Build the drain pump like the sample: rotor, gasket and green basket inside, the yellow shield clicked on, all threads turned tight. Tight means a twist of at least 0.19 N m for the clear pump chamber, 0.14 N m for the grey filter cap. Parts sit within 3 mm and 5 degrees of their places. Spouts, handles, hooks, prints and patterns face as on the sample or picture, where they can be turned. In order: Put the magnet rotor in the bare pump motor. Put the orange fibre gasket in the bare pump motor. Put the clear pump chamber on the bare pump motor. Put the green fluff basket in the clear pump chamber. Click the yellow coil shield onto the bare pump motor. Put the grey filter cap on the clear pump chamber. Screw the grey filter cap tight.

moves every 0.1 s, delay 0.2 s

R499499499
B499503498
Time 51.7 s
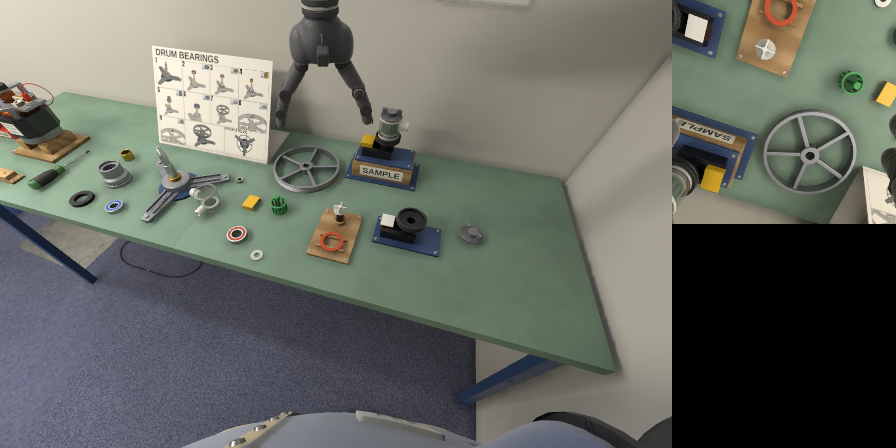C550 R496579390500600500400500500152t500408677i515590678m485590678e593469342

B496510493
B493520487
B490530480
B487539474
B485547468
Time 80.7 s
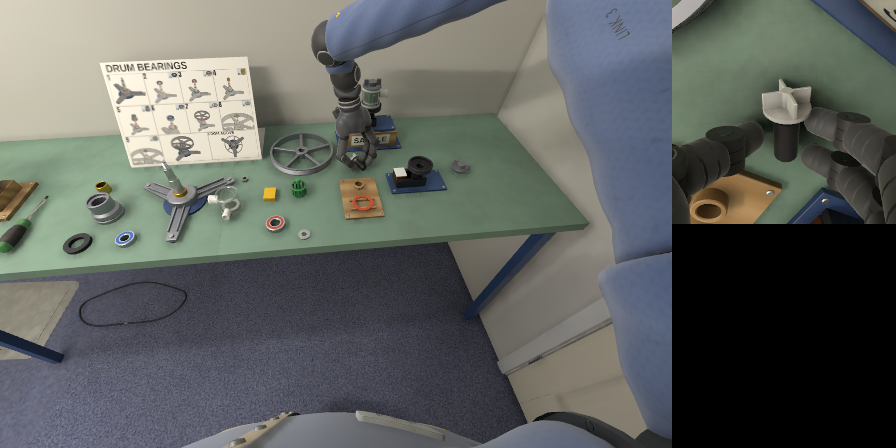C550 R521643434522597488582488556029t500473677i515524678m485525678e562511368

R497502501492503493500
hold
hold
hold
R500500499501504499500t500501500i500498499m500498499e490503500
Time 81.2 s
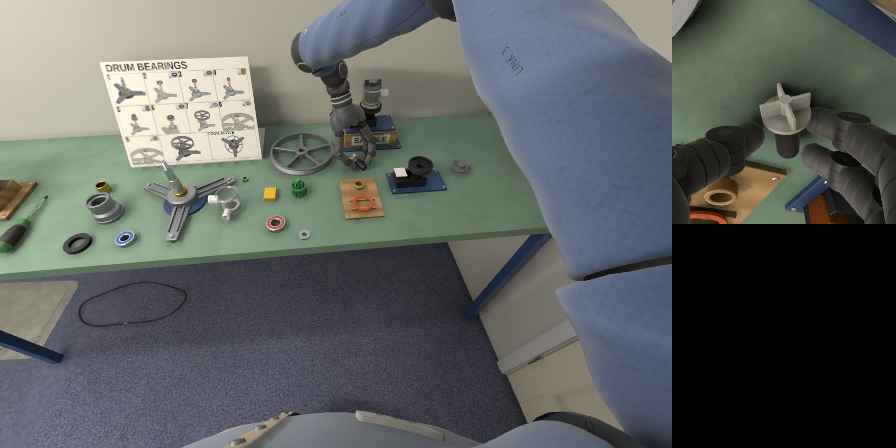C550 R521643435530592473584488553029t500473676i515524678m485525678e544516368

R500499500501506499500t500504499i500496499m500496499
R500499500501504499500t500507498i500495498m500495498
R500499499i500495499m500495499
Rt500504499i500496499
Rt500503500m500497500
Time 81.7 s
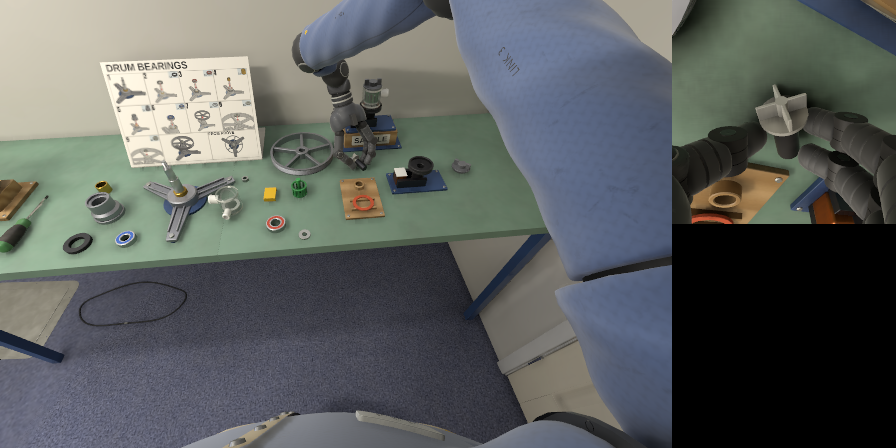C550 R521644435529592472587487548020t500478675i515520677m485521677e543516368

Ri500498500
Rt500503500i500497500m500498500
Rt500503499m500497499
Rt500503499i500496499
Rt500504499
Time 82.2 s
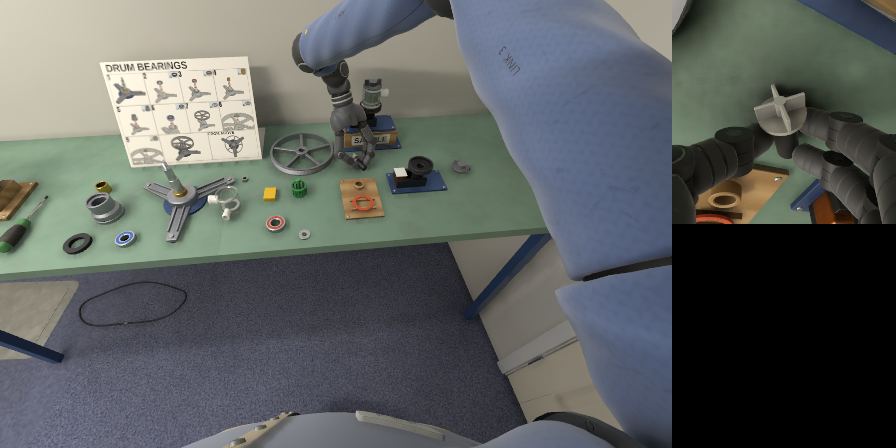C550 R521643435529592473587486548014t500481675i515518677m485517677e543515368

Rm500498500
R499498499
R499495499i500496499
R500491499500501500500m500497500
R500491498503503500500i500495499
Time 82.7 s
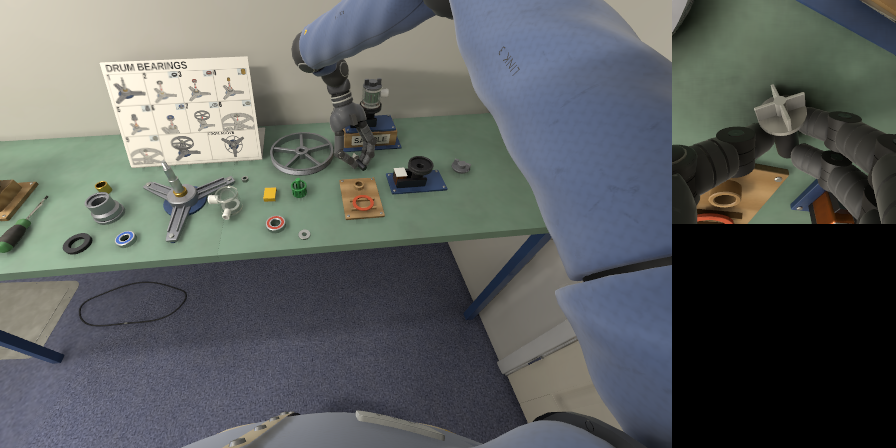C550 R521643435529592473587487548013t500482675i515518677m485516677e542515368

R500494498507506501500
R500494498511510502500t500504499i500494499m500498499
R500493498514512503500
R499492497515513503500
R499492497514513502500t500505498
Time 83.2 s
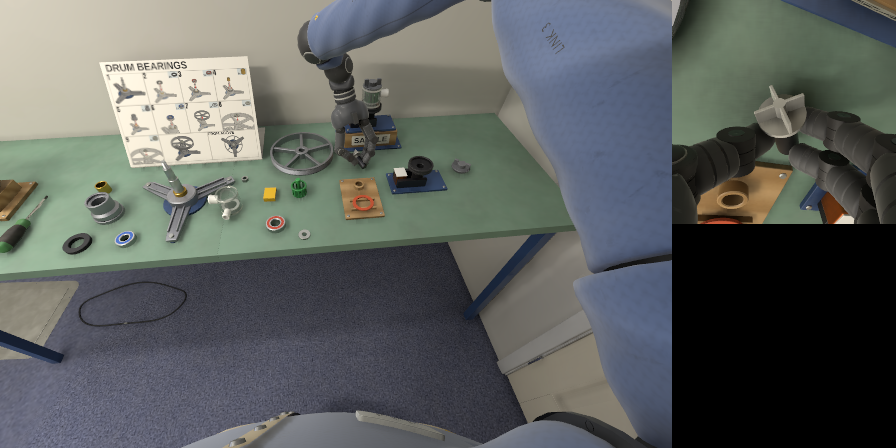C550 R521640435524596483593482533012t500482676i515517678m485515677e558508367

R498492498514512502500m500498500
R498493499515511503500
R499494498515511502500
R499494498515512502500
R498494498516511502500
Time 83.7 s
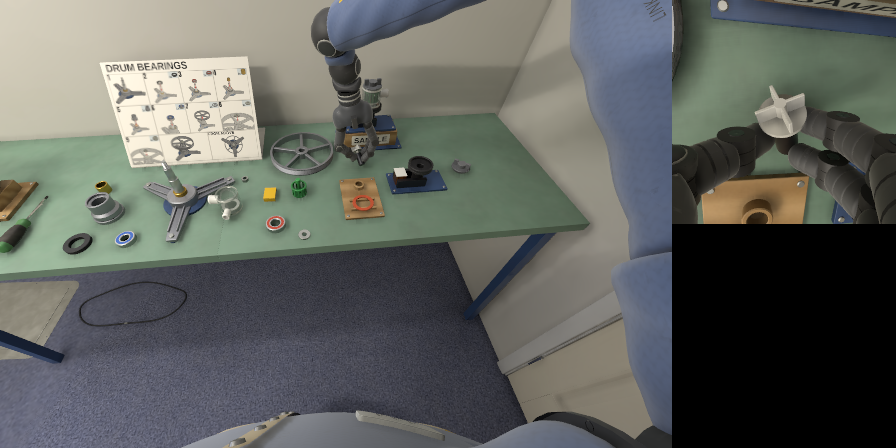C550 R521637435519598506598480506011t500482675i515517678m485514677e577503364

R498494499516510501500i500493497e511494496
R498494499516510501500
R497495499516509501500
R497498499517509501500e510513503
R496500500517508501500e509519505
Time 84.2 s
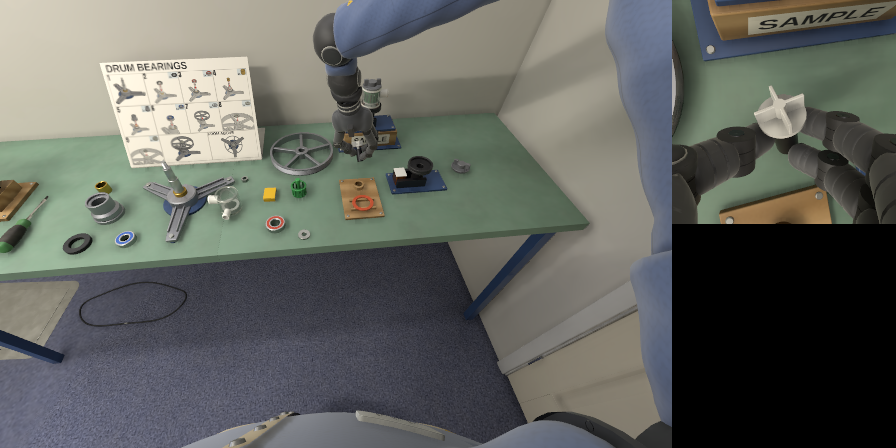C550 R520634435520593531597485481011t500482675i515517678m485514677e583500362

R498503500518508501500
R498503499518507501500
R497504498518506501500
R498505498518506502500
R499506498519505502500
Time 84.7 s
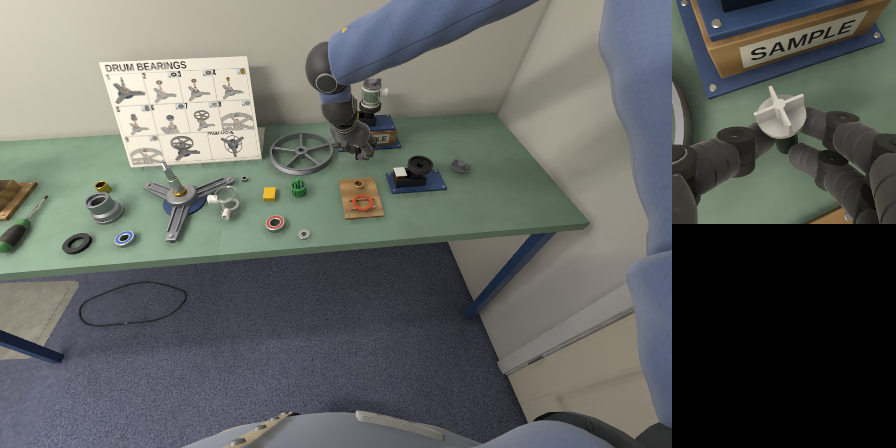C550 R519635436524579557594497465011t500482675i515517678m485514677e583505364

R499506498519505502500
R499504498517504502500e476512507
R499504498514503502500e471506505
R499502498509502501500e478502503
hold
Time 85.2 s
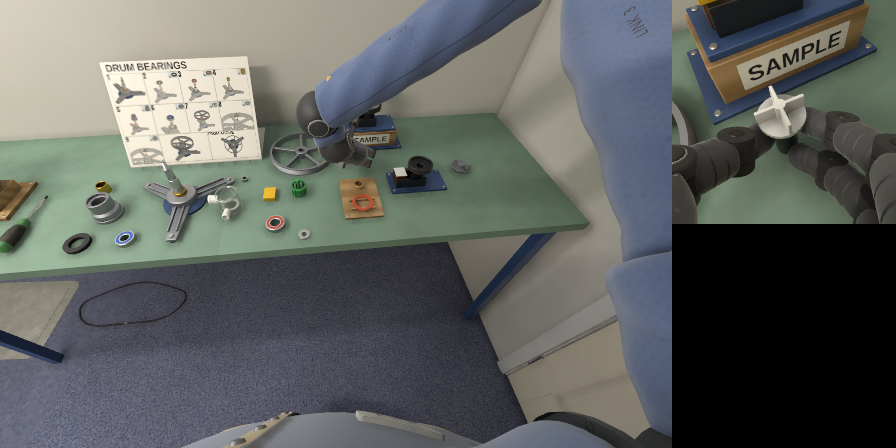C550 R519638437526559577590513459011t500482675i515517678m485514677e571509367

hold
hold
R500501499495500501500
R499503500491500503500t500504499i500495498m500500501
R499503500493500502500t500503499m500501500
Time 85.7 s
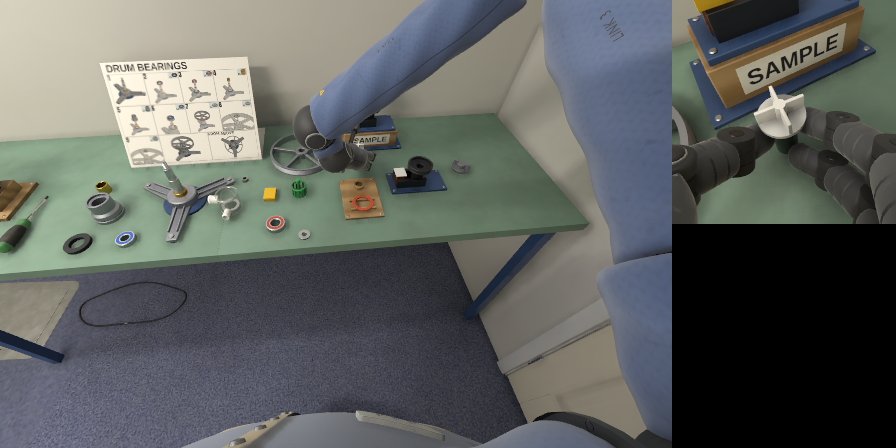C550 R519639436526559577590514458011t500482675i515517678m485514677e571509367

R499502499i500496499
R498502499t500502500
Rm500499500
R500500499500500501500i500496499
Ri500497499
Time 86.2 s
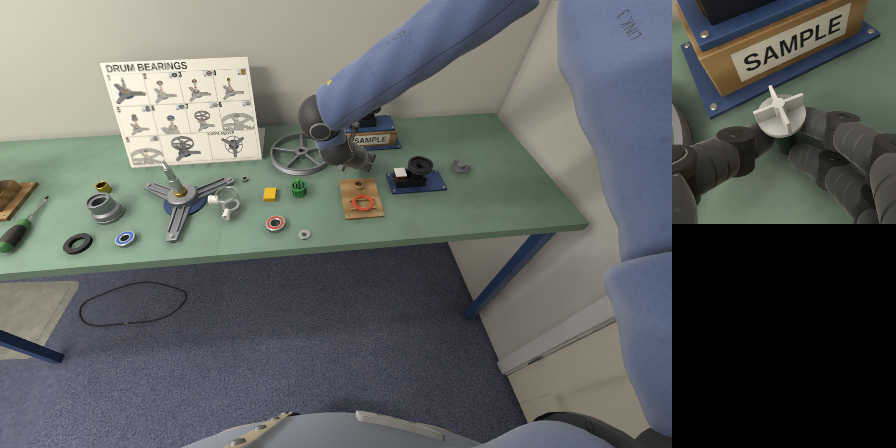C550 R519642437525564573589513457012t500481676i515517678m485515677e574510367

Rt500502499
hold
hold
hold
R499500499t500501500i500498499m500501500
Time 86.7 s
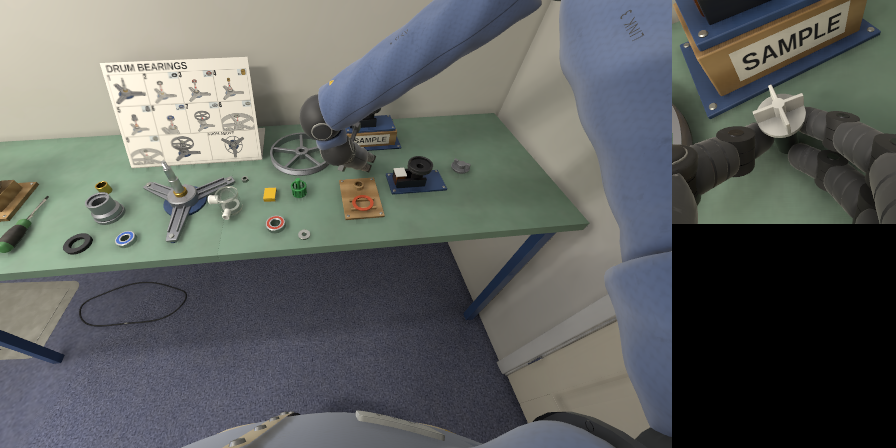C550 R519642437525564573589514457012t500481676i515517678m485514678e575510367

Ri500499500m500501500
Rt500499500i500501500
Rt500499500i500501500m500501500
hold
Rt500498500i500501500m500502500
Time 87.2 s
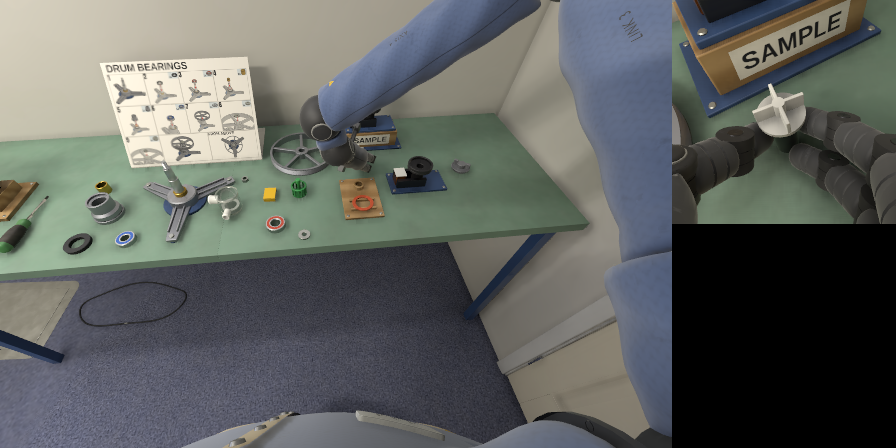C550 R519642437525564573589514457014t500480676i515518678m485515677e575510367

Ri500502500m500503500
hold
Rt500499500i500503500m500504501
hold
Rm500504501
hold
Rt500497500i500503500m500508500
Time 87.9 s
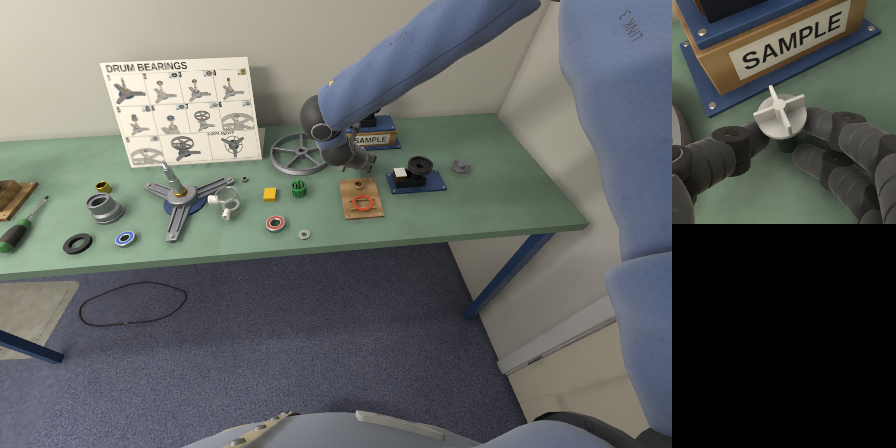C550 R519642437525564573589514457020t500477676i515522678m485519678e575510367

R499498499t500496500i500504500m500510500
Rt500496500m500511501
Rm500509501
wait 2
Rm500503501
Rm500502501
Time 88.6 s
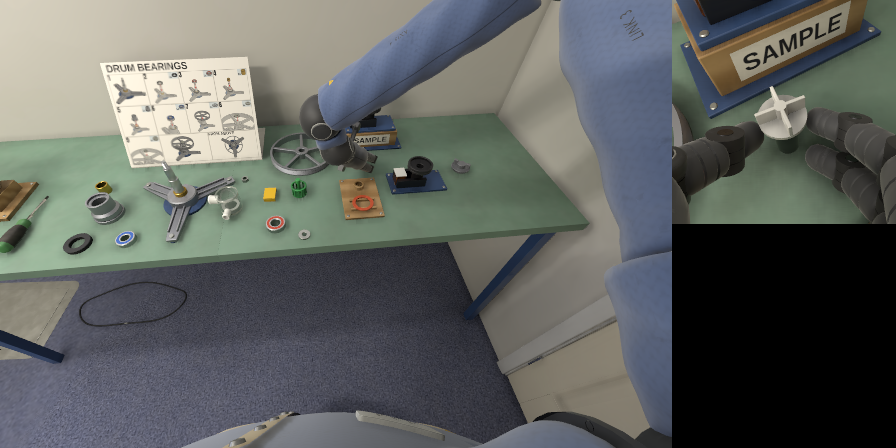C550 R519642437525564573589514457032t500473676i515526678m485529678e575510367

hold
Rt500495500i500505500m500507501
R500498500t500494500i500506500m500508501
R500497500
R499497499t500492500i500508500m500512501
Rt500495500i500505500m500508501
Rt500493500i500507500m500510500
R499498499m500508500
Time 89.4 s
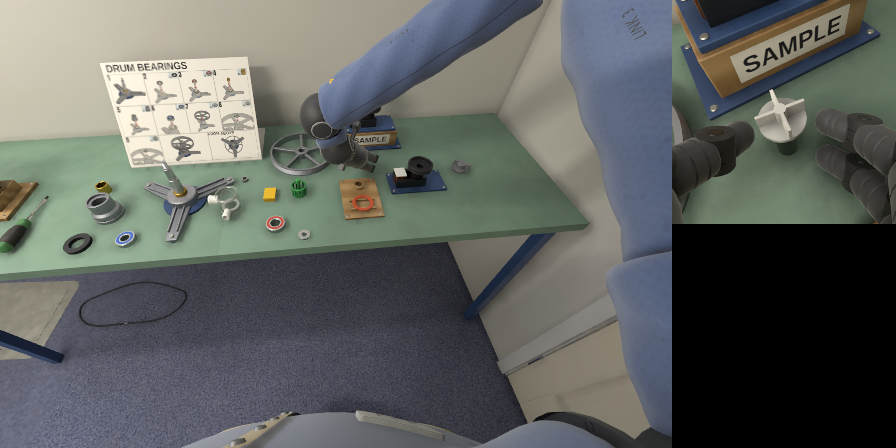C550 R519641437525564573589514457052t500463677i515535678m485540679e575509367

hold
Rm500503500
R499497500497498500500m500500499
R500496500492496500500m500499500e528504497
R501494501488494501500m500496500e543511496
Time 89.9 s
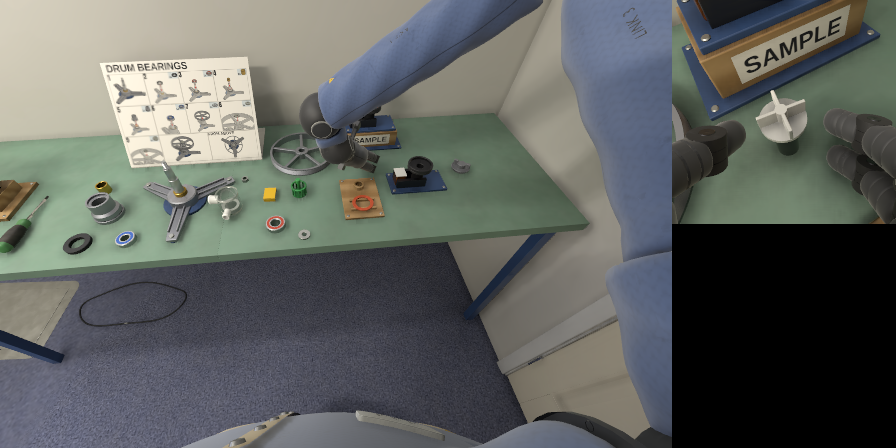C550 R519641437524565572590513458061t500459676i515539678m485546678e576509366

R502494502486493502500m500495500e543508494
R502492503485492502500m500495500
R499492503485491501500
R499493503485492502500
R500494502484492502500
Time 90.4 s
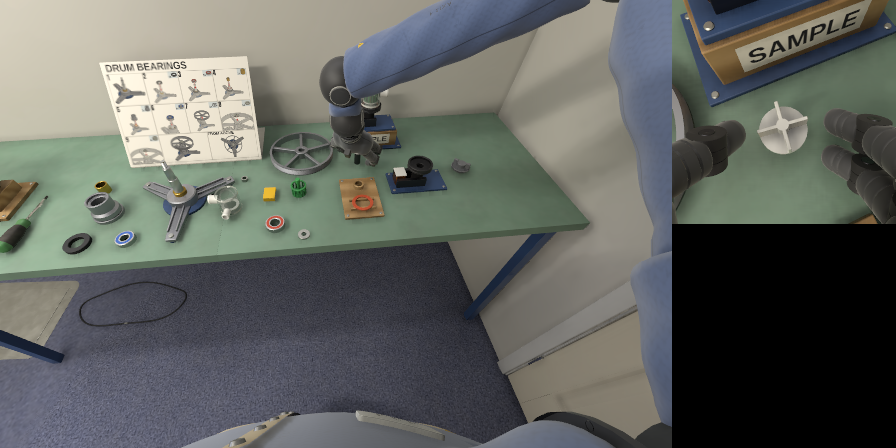C550 R519638438515582555595505468058t500459676i515539678m485540678e593509363

R501494503484492502500
R501495503485492501500
R500495502485492501500
R499495502485492502500
R500496502485493502500
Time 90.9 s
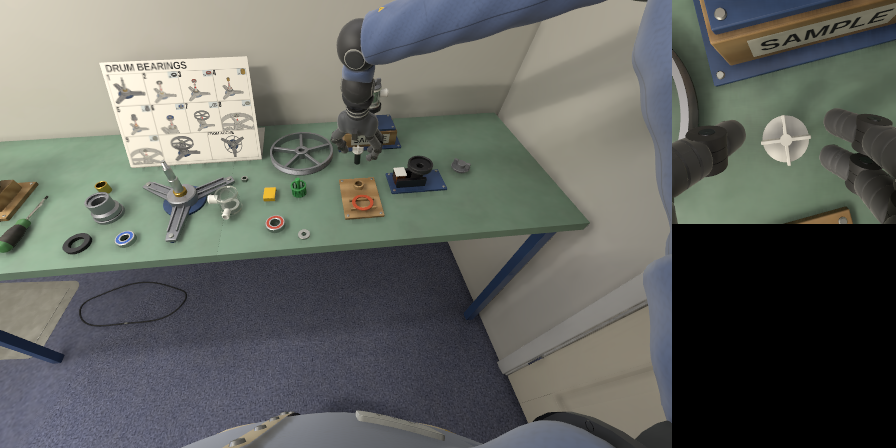C550 R519636439506595531598500482058t500459676i515539678m485540678e598509361

R501498502484493501500t500504500i500495500m500496500
R500498502484492501500t500505499i500496499m500496499
R499498503486493501500t500520495i500484496m500485496
R498497501492496501500t500504499i500496499m500496499
Rt500515497i500487498m500487498
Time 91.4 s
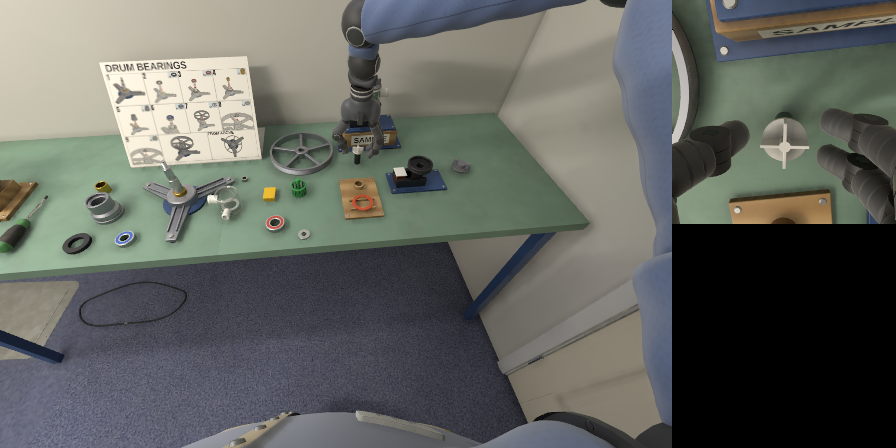C550 R520636440500600503600500496043t500467675i515533677m485533677e592512364

Rt500492503i500506502m500505502
hold
hold
hold
R499500499
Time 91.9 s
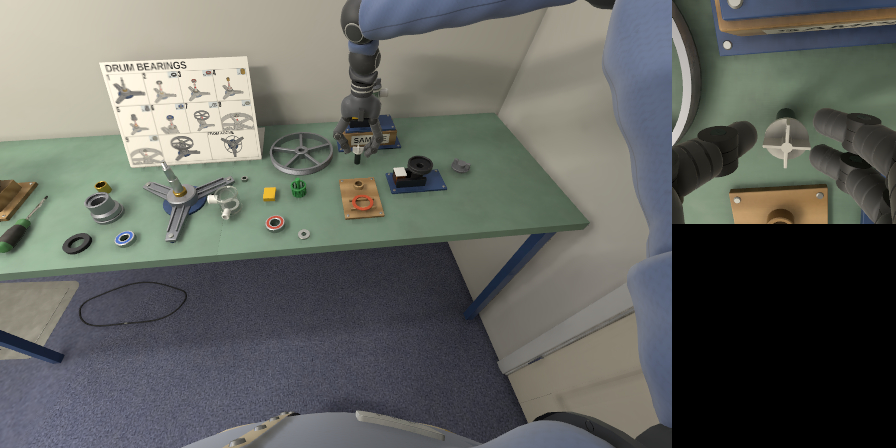C550 R520635440500600500600500497045t500466677i515533678m485533678e591512364

R499500498t500504500i500496500m500496500
Rt500512500i500488500m500489500
Rt500512500m500489500
Rt500503500i500494500m500494500
Rt500503499i500498500
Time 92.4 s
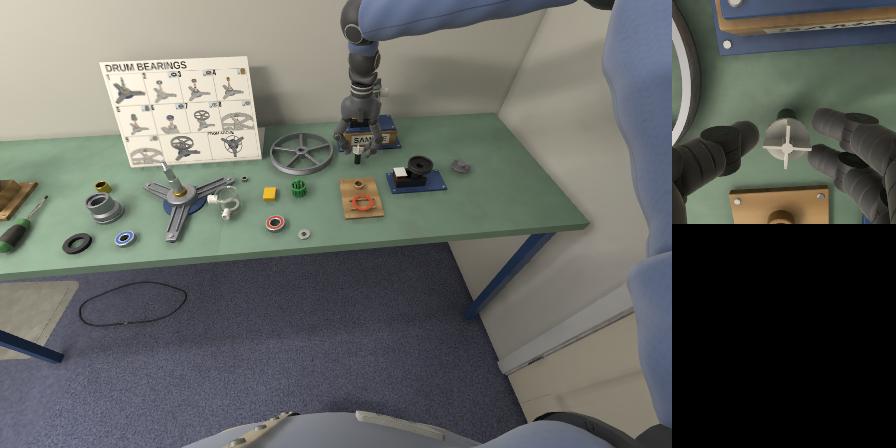C550 R519636439500600500600500497029t500474677i515525678m485526678e591512364

Rt500506498i500497499m500497499
Rt500508497i500495498m500496498
Rt500506498m500495498
Rt500506498i500494498m500494498
Ri500495499m500494499
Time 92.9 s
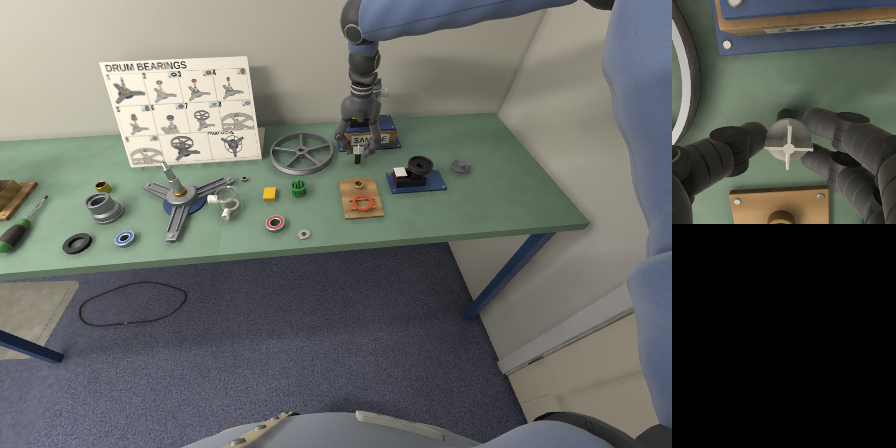C550 R519636439500600500600500497025t500477676i515523678m485524677e591512364

hold
R499498499m500495499
R499494499
R500487498500499499500
R507478492
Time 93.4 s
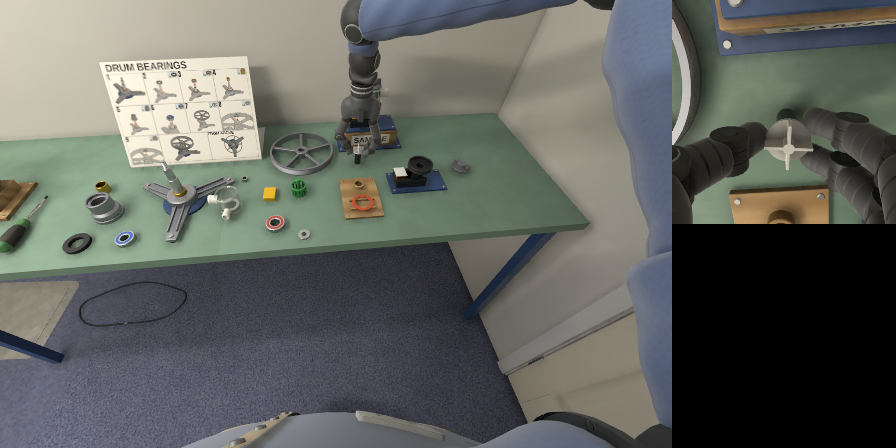C550 R519635439500600500600500497024t500477676i515523678m485524678e591512364

R514472486500498500500
R524469479500497500500e527479485
R530469474499497500500e533477481
R533472471499496500500
R535475470499496500500
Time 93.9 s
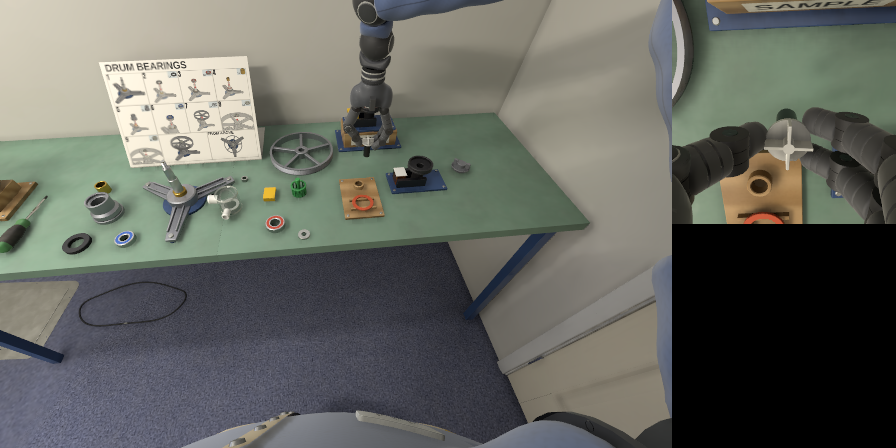C550 R529622431500600501600500501024t500477676i515523678m485524678e603501357

R535480469499496500500
R534485471499496500500
R526495477499497499500
R516503485499498499500
R506505493
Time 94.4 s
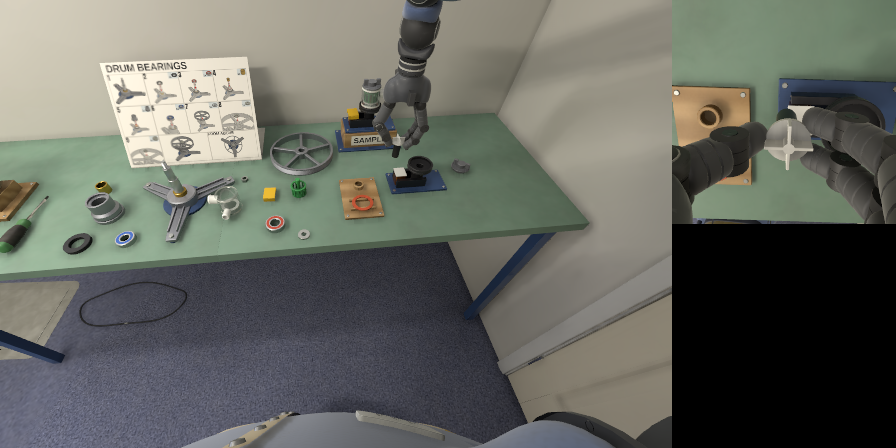C550 R547613417500600501600500508024t500477676i515523678m485524678e623494345

R501501497
hold
hold
hold
hold
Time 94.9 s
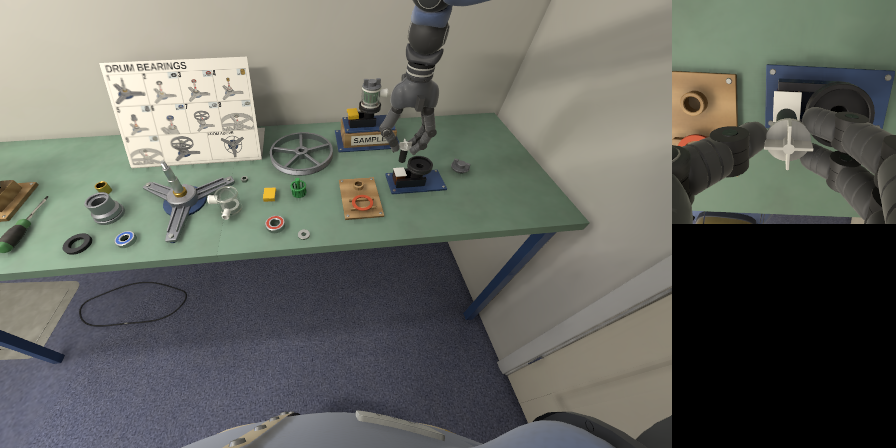C550 R549615414500600500600500509024t500477676i515523678m485524678e625495344

R515499501
R530500502
R530500502e518503490
R521500501e512502493
R512501501e507503497
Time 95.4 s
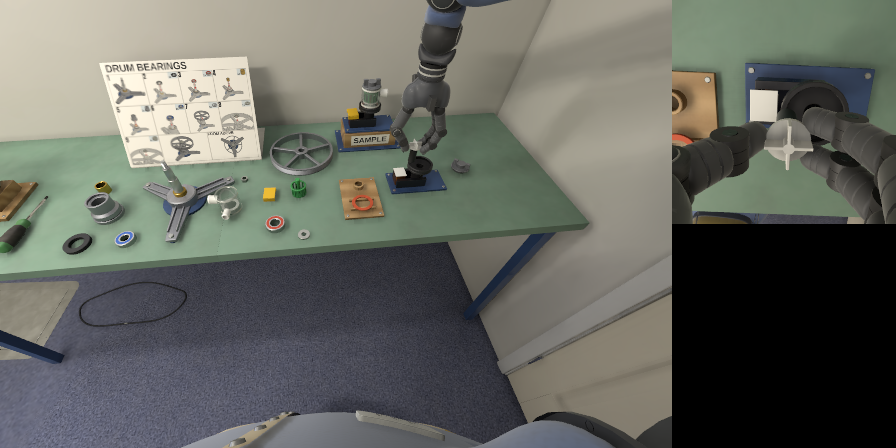C550 R559615415500600500600500509024t500477676i515523678m485524678e630496340

R507503500e504504499
R503504500
R501505499
R500509499
R499514499
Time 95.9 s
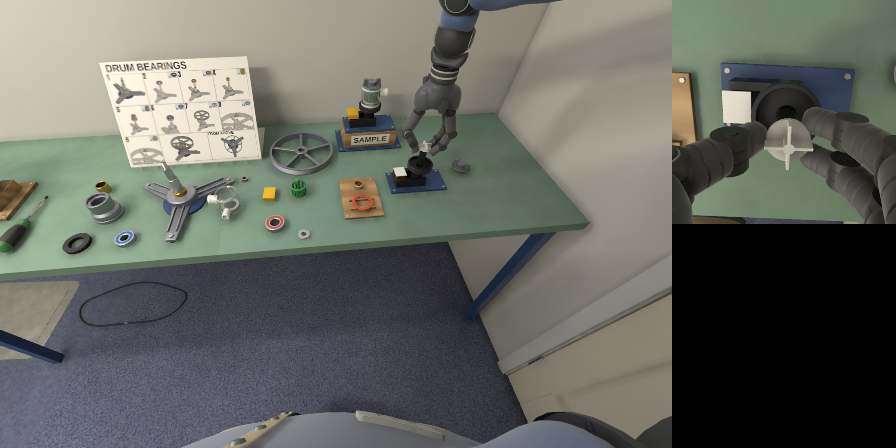C550 R563618416500600500600500509024t500477676i515523678m485524678e633497339

R499515499
R499513499
R499508499
R499505498501500500500
hold
